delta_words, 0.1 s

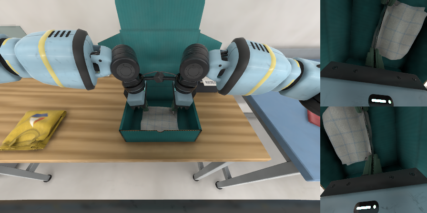R 58 349 289, -14 98 11, -1 -11 99, 3. L -60 352 290, 15 98 9, 1 9 -100, 3. Base. Head 0 50. Camera 402, 0 77 64, 100 0 0

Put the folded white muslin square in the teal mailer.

R down 8 away 6 tipaway 1 tipright 1 open 1 L down 8 away 6 tipaway 1 close 1 B500500500
